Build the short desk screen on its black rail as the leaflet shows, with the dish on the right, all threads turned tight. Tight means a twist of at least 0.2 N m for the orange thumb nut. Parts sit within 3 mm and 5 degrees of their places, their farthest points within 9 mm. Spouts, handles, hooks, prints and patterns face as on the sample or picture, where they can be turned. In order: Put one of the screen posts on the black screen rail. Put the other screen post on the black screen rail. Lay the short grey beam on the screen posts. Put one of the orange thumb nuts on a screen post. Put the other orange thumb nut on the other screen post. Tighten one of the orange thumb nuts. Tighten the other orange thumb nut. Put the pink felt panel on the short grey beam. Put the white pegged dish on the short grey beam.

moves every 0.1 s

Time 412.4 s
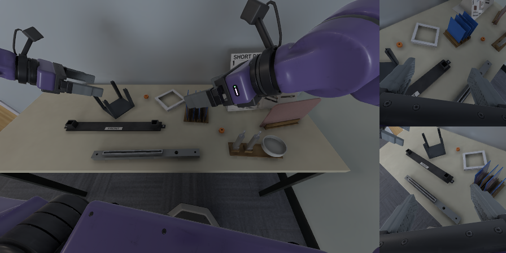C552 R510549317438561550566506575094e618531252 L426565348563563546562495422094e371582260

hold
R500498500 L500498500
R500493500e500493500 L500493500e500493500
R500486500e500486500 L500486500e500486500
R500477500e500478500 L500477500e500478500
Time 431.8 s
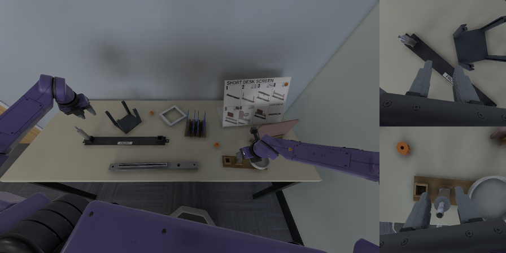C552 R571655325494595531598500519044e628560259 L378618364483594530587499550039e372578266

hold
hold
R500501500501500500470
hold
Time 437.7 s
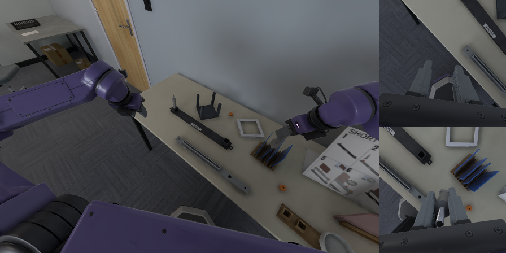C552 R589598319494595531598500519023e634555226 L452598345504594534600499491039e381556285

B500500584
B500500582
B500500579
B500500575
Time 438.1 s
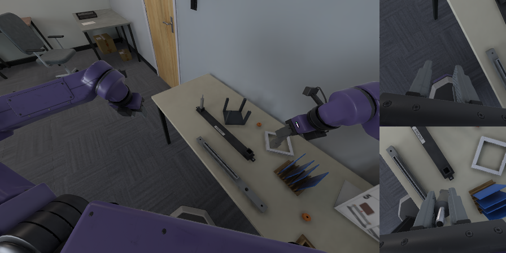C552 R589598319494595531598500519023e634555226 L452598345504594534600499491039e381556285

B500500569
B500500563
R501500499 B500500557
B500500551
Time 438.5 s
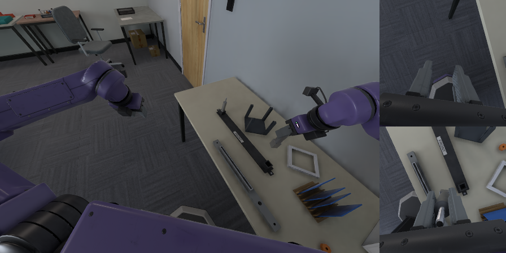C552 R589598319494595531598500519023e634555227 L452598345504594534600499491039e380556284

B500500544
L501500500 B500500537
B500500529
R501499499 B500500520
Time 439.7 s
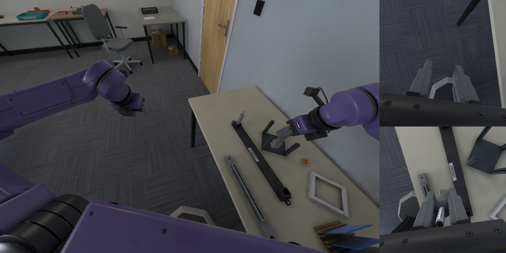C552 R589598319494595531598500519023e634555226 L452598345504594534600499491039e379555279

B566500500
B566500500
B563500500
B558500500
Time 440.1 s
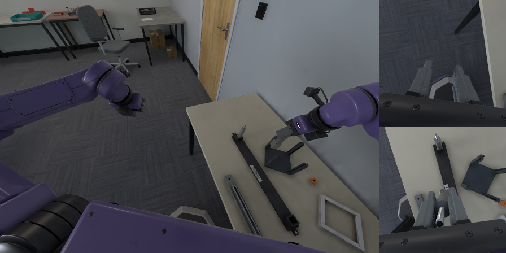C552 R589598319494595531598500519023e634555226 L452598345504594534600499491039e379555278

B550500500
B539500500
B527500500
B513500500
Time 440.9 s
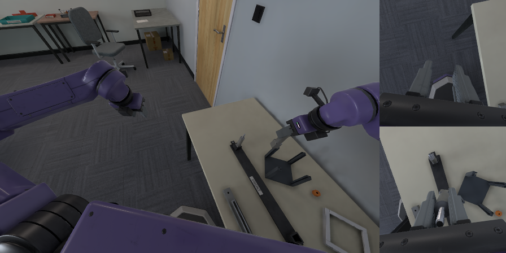C552 R589598319494595532598500519023e635555231 L452598346504594535600499491039e379555281

L502501502 B500500467
L502500501 B501500460
R501499498 B500500453
B500500446
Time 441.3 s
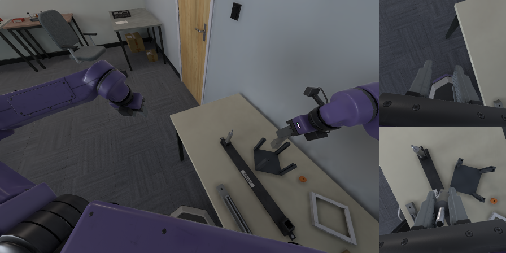C552 R589598319494595531598500519023e634555232 L453598345504594534600499491039e379555280

B500500439
L501500500 B500500434
R501500500 L501500501500501500500 B500500429
B500500425
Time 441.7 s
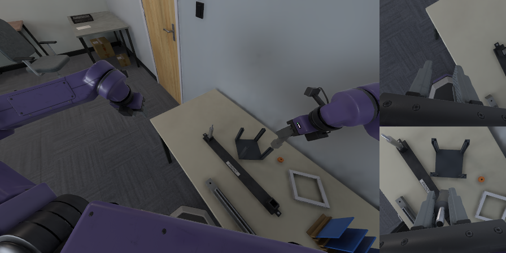C552 R589598318494595531598500519023e634556232 L453598345504594534600499490039e378555279

B500500421
B500500418
B500500415
B500500413
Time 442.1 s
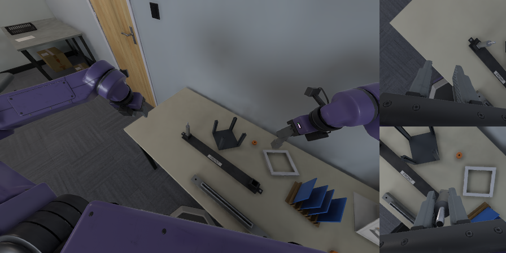C552 R589598318494595531598500519023e634556233 L453598346504594534599499490039e378555278

L501500500 B500500412
B500500412
B500500413
B500500415
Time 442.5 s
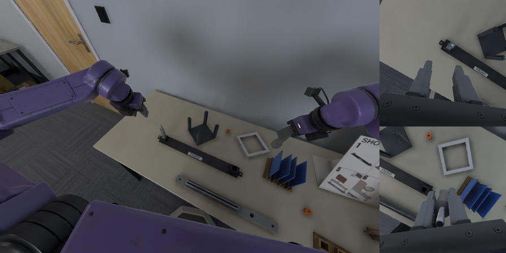C552 R589598318494595531598500519023e634556233 L453598346504594534599499490039e378555279

B500500417
B500500419
B500500423
L499500499 B500500428
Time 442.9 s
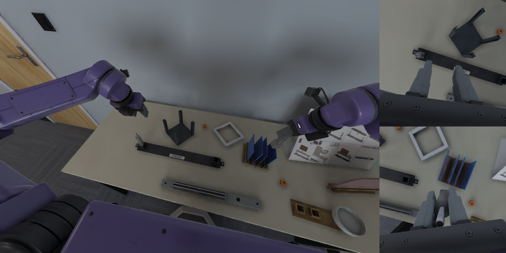C552 R589598318494595531598500519023e634556232 L453598346504594534599499490039e378555279

B500500433
B500500438
B500500444
B500500451
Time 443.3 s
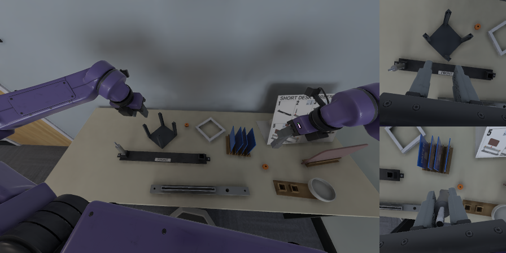C552 R589598318494595531598500519023e634556231 L453598346504594534599499490039e379555280

R499500500 L499500500 B500500458
B500500465
B500500473
B500500481
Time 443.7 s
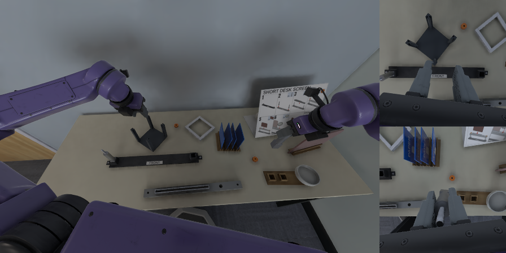C552 R589598319494595531598500519023e634556230 L453598346504594534599499490039e379555281

R499499501 L498500499 B500500489
L498500499500499500500
hold
hold
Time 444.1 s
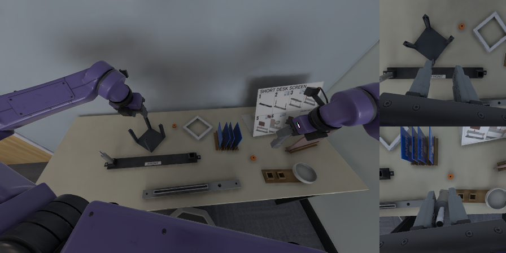C552 R589598319494595531598500519023e634555229 L452598345504594534600499491039e380555282

hold
hold
R489505501
R477511503500499500500
R460520506500498500500
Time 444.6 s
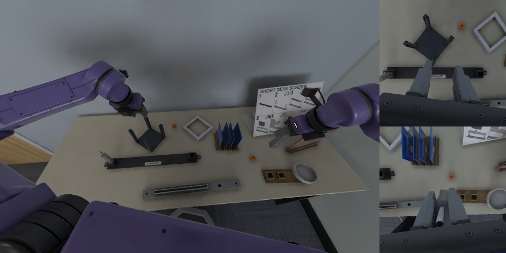C552 R587599319494595531598500519023e634554231 L452598345504594534600499491039e379555282

R447526508500497500500
R438530510500497500500
R433533510500497501500
R431534510501496501500
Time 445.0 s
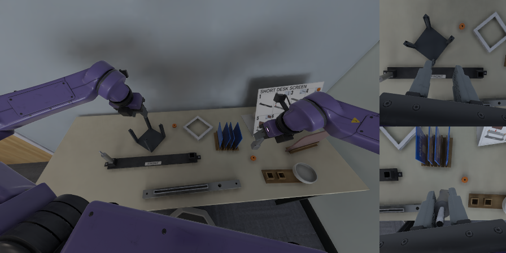C552 R570608322494595531598499522023e629546243 L452598345504594534600499491039e380555282

R430535510501496501500
R430535509501496501500
R429535509500496501500
R429534510
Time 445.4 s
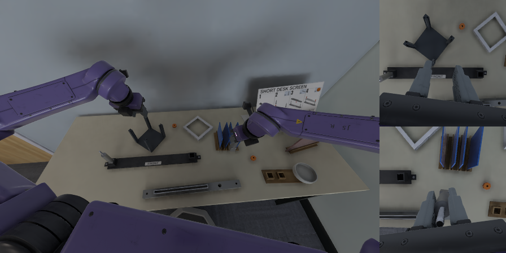C552 R549619326493595531597499525023e618541263 L452598345504594534600500491039e380555282

R429534510500496501500
R429534510
R430534510501496501500
R430534509501496501500
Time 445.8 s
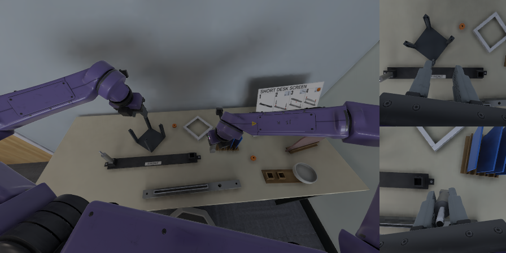C552 R528629329492595530596500528023e602542281 L452598345504594534600500491039e380555282

R433534509
R443533508501497501500
R456531506
R472529504
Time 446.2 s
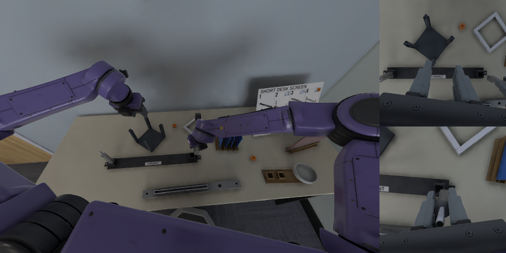C552 R510640332490595530595500532023e586549292 L452598345504594534600499491039e380555282

R485525502
R494518501
hold
hold
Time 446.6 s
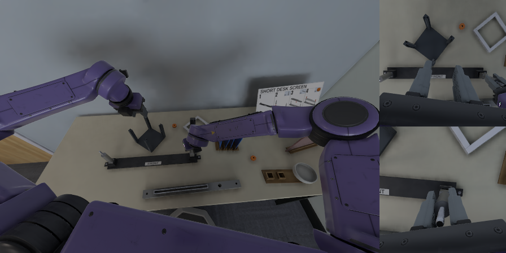C552 R506646333490595531595500532023e582553295 L452598345504594534600499491039e380555282

hold
hold
R500500500
R500502500500499500500
R500504501
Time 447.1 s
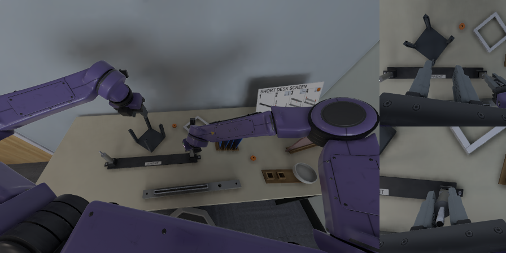C552 R506647333489595531595500532023e582553295 L452598345504594534600499491039e380555282

R500506500
R500507500
R500508500
R501508500
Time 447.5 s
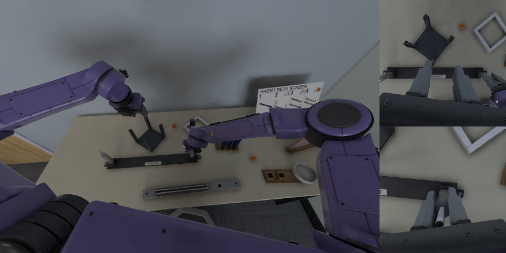C552 R506649333489595531594500533023e581555295 L452598345504594534600499491039e380555282

R501508500
R500507500
R500507500
R500507500
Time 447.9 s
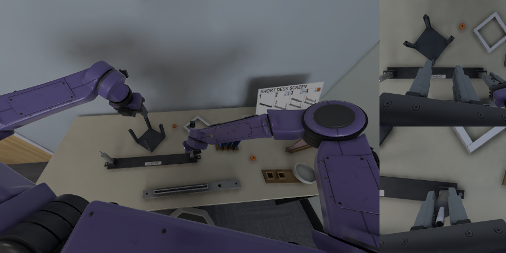C552 R506652333489595531594500533023e581556296 L452598345504594534600499491039e380555282

R500508500
R500508500
R500507500
R500507499
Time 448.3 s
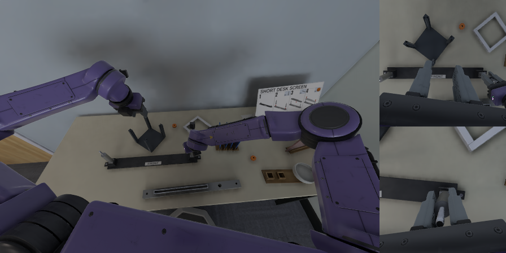C552 R506654333489595531594500533023e580558296 L452598345504594534600499491039e380555282

R500507499
R500507499
R500505500
hold
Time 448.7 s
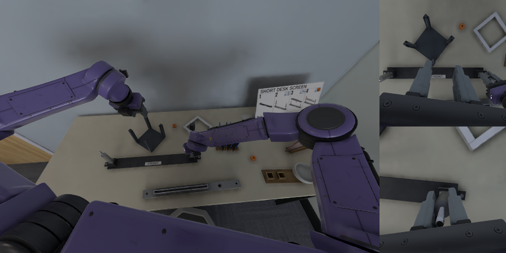C552 R506656333489595531594500533023e580559297 L452598345504594534600499491039e380555282

hold
hold
R500501500499500500515
hold
R500500500
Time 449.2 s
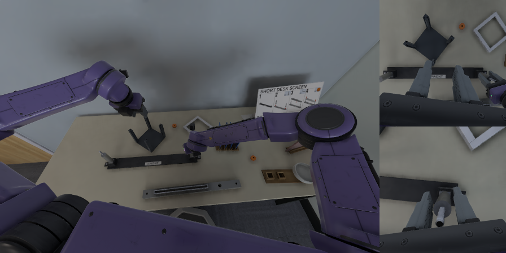C552 R506656333489595530594500533038e580559297 L452598345504594534600499491039e380555282

hold
hold
hold
hold
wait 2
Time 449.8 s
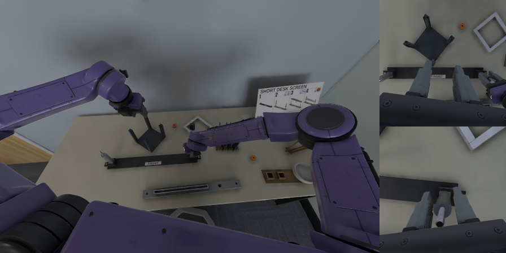C552 R506656333489595530594500533038e580559297 L452598345504594534600499491039e380555282

R502488496 L507505496499504500522
R503476492 L516510492498508501500
R505463488 L528517486496515501500
R506455485 L537523481495520502500
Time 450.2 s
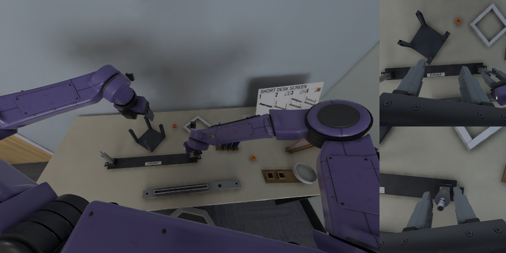C552 R507649331489595530594500533038e582556295 L457601343506595532598500481061e381554283

R510451486 L543527477495523502500
R515450488500501500500 L546529476494525502500
R527450494500504500500 L546530475494525502500
R540451499500507500500 L545531474494526502500
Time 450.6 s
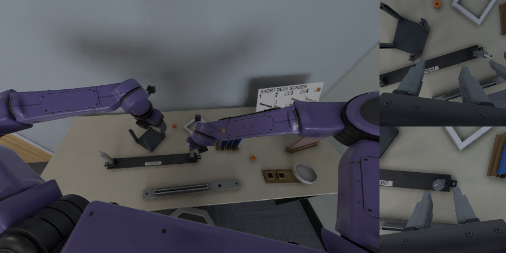C552 R512634327490595531595500531038e589546290 L471610336510597524590501457061e387550291

R553455503500509500500 L543533474494526502500
R561462504500512500500 L542535473494526503500
R568472503500514500500 L539536472495526503500
R572482502500516500500 L537537471495526504500
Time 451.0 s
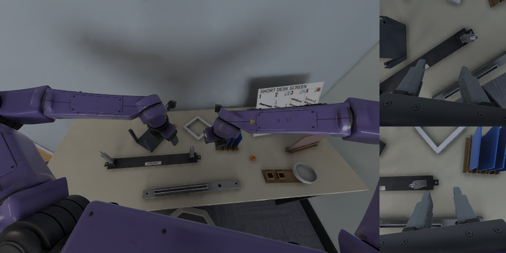C552 R530622328493594532598501519038e603540279 L483621327512598515575501434061e396548300

R576489502500518499500 L534538469495526504500
R578492501500518499500 L532538467496525504500
R579494501500519499500 L530539463496525505500
R579495500501519500500 L528539458497526505500
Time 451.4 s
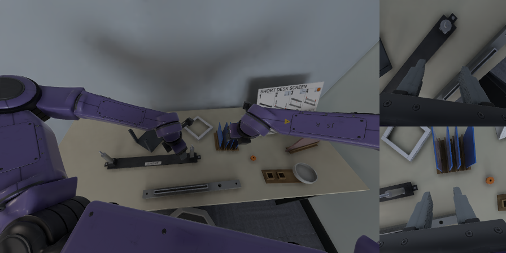C552 R554619329500594533600500500038e617541265 L493633317510599507555501416061e408548309

R579496498501519500500 L525539453497526505500
R579496496501518499500 L523538449497526505500
R576498492500516499500 L522538446497525506500
R570499489500514499500 L520538445497525506500
